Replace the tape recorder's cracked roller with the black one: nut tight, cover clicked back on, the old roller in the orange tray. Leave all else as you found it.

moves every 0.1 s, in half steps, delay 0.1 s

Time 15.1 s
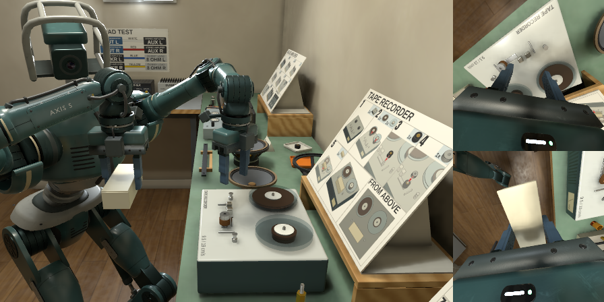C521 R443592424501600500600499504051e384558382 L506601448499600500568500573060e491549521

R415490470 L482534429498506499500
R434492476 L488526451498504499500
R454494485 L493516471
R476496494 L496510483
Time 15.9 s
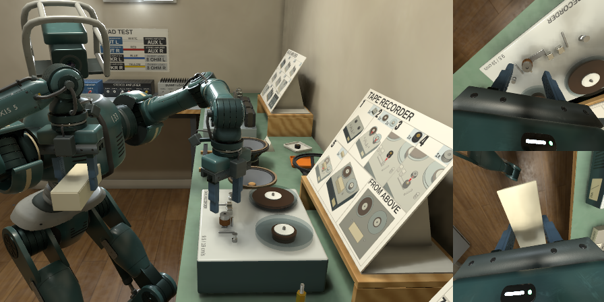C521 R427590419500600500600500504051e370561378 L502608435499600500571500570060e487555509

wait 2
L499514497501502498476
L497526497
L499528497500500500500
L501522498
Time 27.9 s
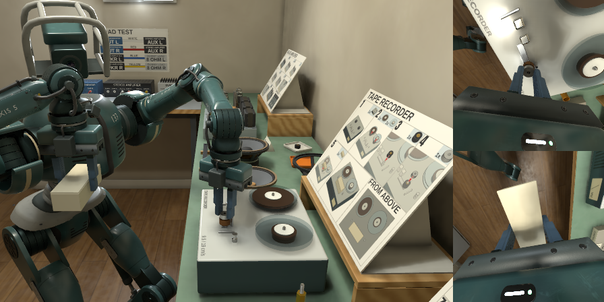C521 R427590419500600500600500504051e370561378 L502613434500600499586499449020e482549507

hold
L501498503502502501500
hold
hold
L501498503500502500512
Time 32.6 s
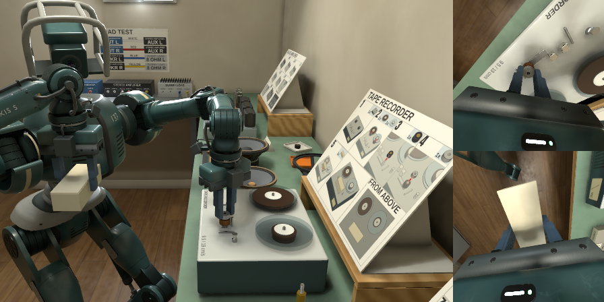C521 R427590419500600500600500504051e370561378 L502613434500600500575500566022e492565509

L502500501500410500500
L502500501500394500500
L502500501500390500500
L502500501500390500500
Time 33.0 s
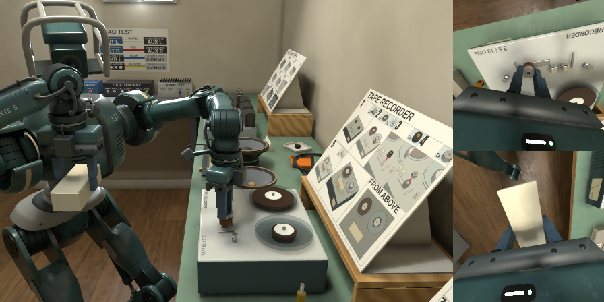C521 R427590419500600500600500504051e370561378 L502613434500600500516500599022e491564509

L502500501502390501500e492484499
L501500503502388501500
L501500503501388498500
L501500503501390498500
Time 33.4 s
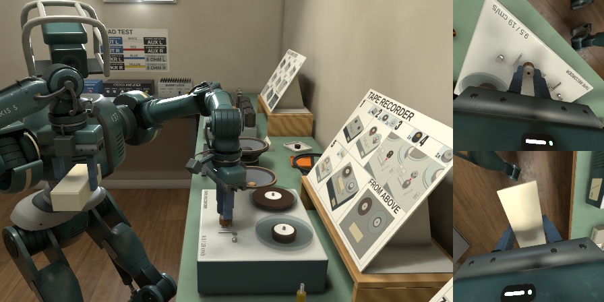C521 R427590419500600500600500504051e370561378 L502613434500600500437500578022e490561509

L501500503502390501500
L501500503502388501500
L501500503502388501500
L501498503502390501500
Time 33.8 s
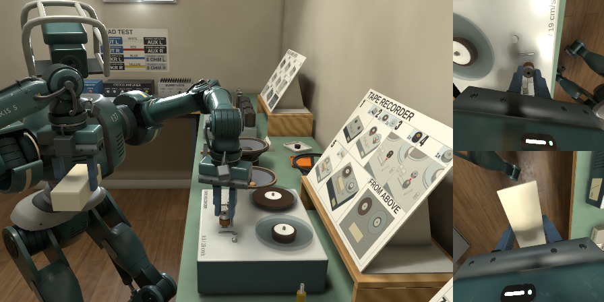C521 R427590419500600500600500504051e370561378 L502613434500600500400500506022e489559508

L501498503502390501500e490482498
L499498502500390500500
L499498502500390500500
L499498502502388501500
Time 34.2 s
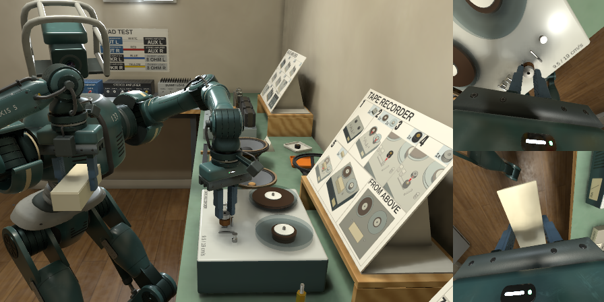C521 R427590419500600500600500504051e370561378 L502613434500600499428500430022e488556508

L499498502502388501500
L499498502500390500500
L499498502502392501500
L499498502502392501500e483482493
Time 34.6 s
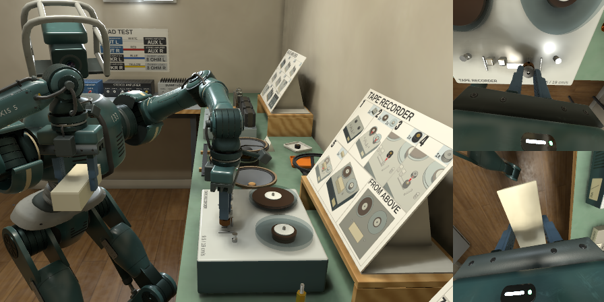C521 R427590419500600500600500504051e370561378 L502613434500600500504500400022e486553508

L499498502500390500500
L497498501502402501500
L498498499502424501500
L500498500500452500500
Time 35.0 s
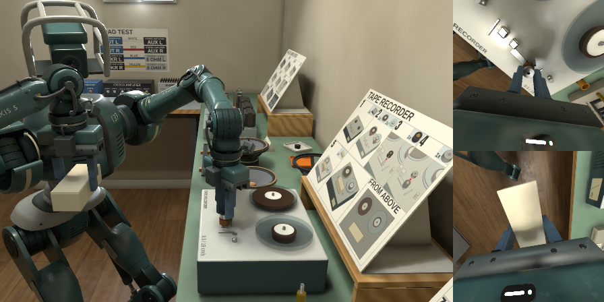C521 R427590419500600500600500504051e370561378 L502613434500600500572500431022e483550507

L500498500500480500500
hold
hold
L500498500500500500510
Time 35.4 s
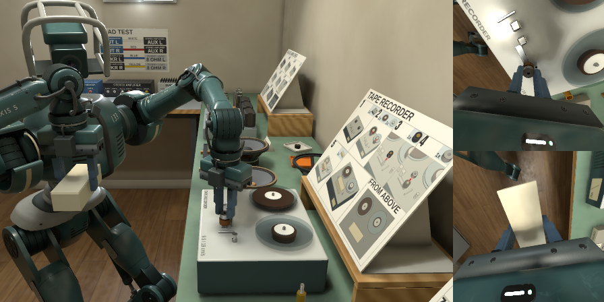C521 R427590419500600500600500504051e370561378 L502613434500600500582500442022e483550507

hold
hold
L500502500
L500502500500504500500
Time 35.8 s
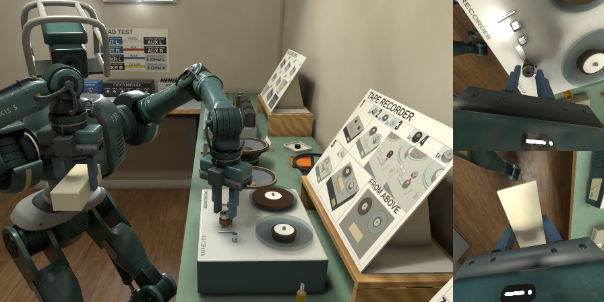C521 R427590419500600500600500504051e370561378 L502613434500600500582500442032e483550507

L500502500500524500500
L499500502500550500500
L500500500500576500500
L500500500500598500500
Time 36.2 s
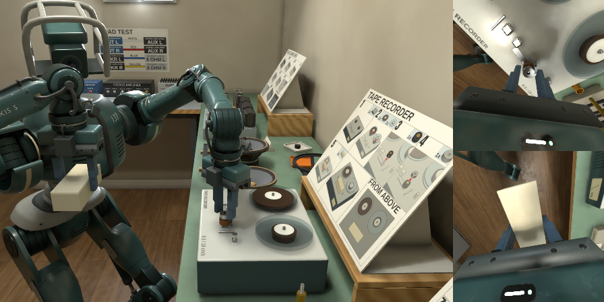C521 R427590419500600500600500504051e370561378 L502613434500600500556500417032e484551507

L500500500500608500500
L500500500500610500500
L500500500500608500500
L500502500500608500500e506508502
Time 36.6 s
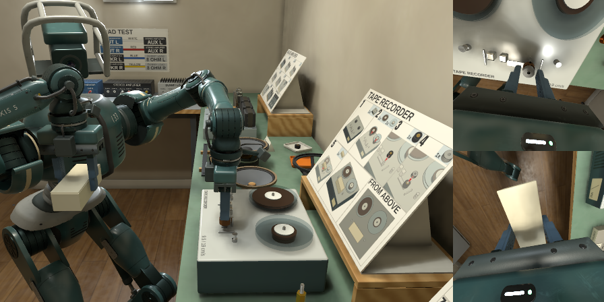C521 R427590419500600500600500504051e370561378 L502613434500600500477500403032e487555508

L500500500500610500500
L500500500500610500500
L500500500500610500500
L500500500498608499500
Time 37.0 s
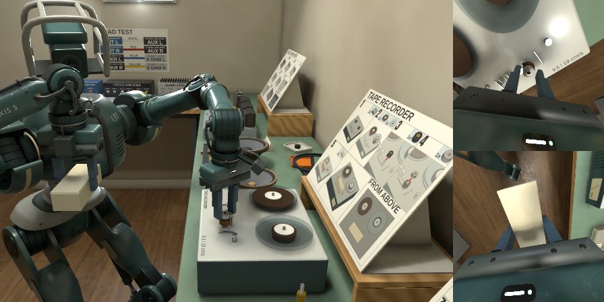C521 R427590419500600500600500504051e370561378 L502613434500600500413501451032e488557508

L499500502500608500500
L500500500500610500500
L501500498500610500500
L500500500500608500500
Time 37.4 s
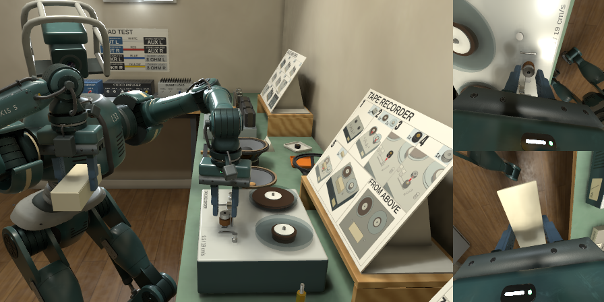C521 R427590419500600500600500504051e370561378 L502613434501600500405501532032e490560508

L500500500499610502500e502506501
L500500500500610500500
L500500500500610500500
L500500500500610500500
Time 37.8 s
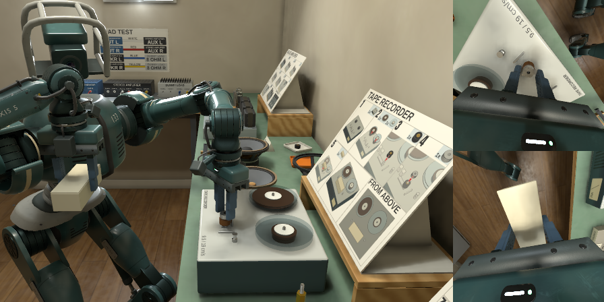C521 R427590419500600500600500504051e370562378 L502613434500600500460500592032e491562509

L502500501500608500500
L500500500500608500500
L498502499500610500500
L500500500500606500500
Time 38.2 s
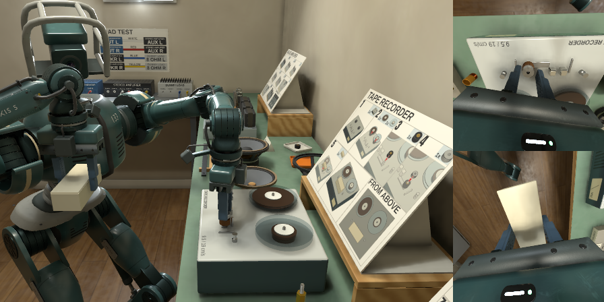C521 R427590419500600500600500504051e370562378 L502613434500600500541500591032e492565509

L500500500500586500500
L500500500500562500500
L499500502500534500500
hold
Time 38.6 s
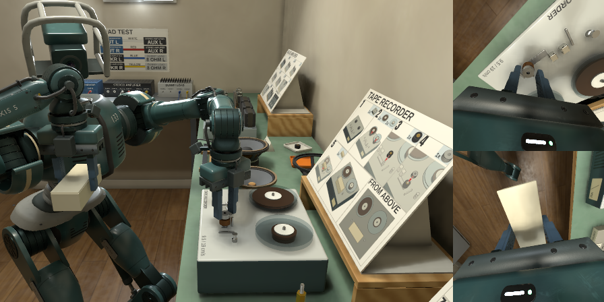C521 R427590419500600500600500504051e370562378 L502613434500600500579500561032e492566509

L500500500
L501500498500500500468
hold
hold
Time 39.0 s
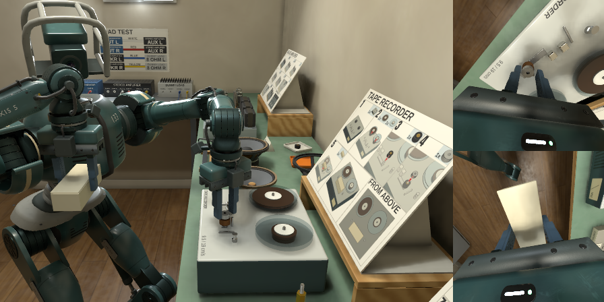C521 R427590419500600500600500504051e370562378 L502613434500600500580500560022e492566509

L499500502
L501500503500496500500
L501500503502478501500
L501500503502454501500e496490498
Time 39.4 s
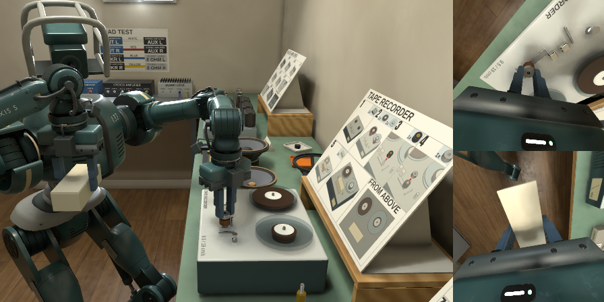C521 R427590419500600500600500504051e370562378 L502613434500600500575500566020e492566508

L499500502500426500500
L499500502501404498500
L501500503502396501500
L501500503502394501500
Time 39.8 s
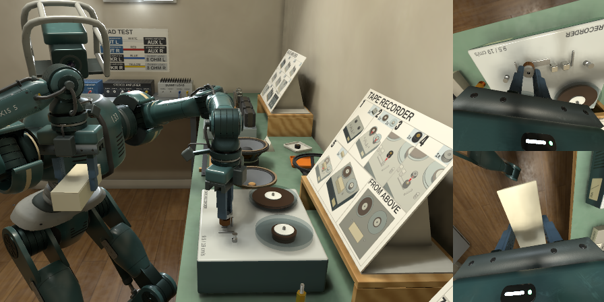C521 R427590419500600500600500504051e370561378 L502613434500600500520500598020e491564509

L501500503500394500500
L499500502500394500500
L499500502502394501500e492484499
L499500502502394501500
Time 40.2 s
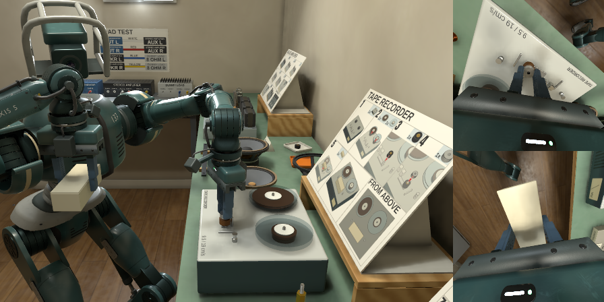C521 R427590419500600500600500504051e370562378 L502613434500600500443500582020e491562509

L499500502502394501500
L499500502502394501500
L499500502502394501500
L499500502502396501500
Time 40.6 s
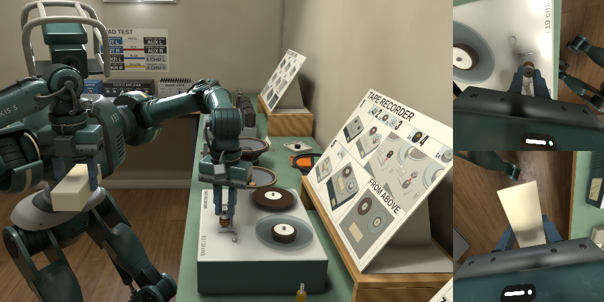C521 R427590419500600500600500504051e370562378 L502613434500600500401500516020e489559509

L499500502502396501500
L499500502502394501500
L499500502500394500500
L499500502500396500500e490480498
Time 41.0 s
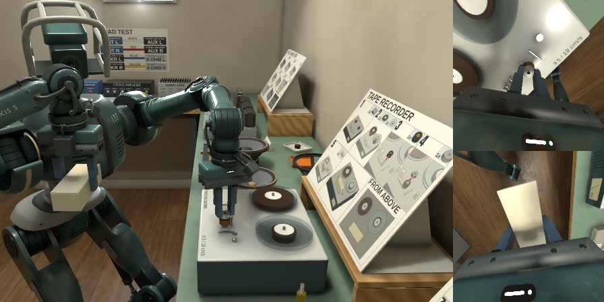C521 R427590419500600500600500504051e370562378 L502613434501600500420500440020e488557509

L499500502502396501500
L499500502502394501500
L499498502500394500500
L500498500500396500500
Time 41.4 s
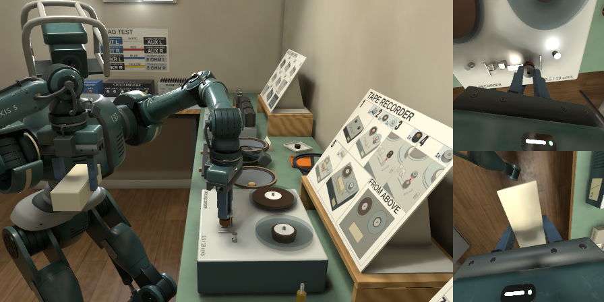C521 R427590419500600500600500504051e370561378 L502613434501600500487500401020e486554508

L500500500502396501500
L500500500502398501500
L500498500500418500500
L500498500498442499500
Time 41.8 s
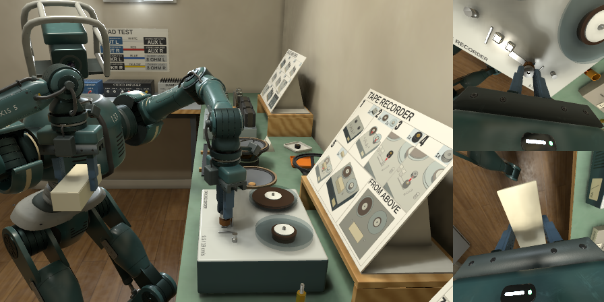C521 R427590419500600500600500504051e370561378 L502613434500600500556500417020e484551507

L500498500500468500500
L500494500
hold
hold
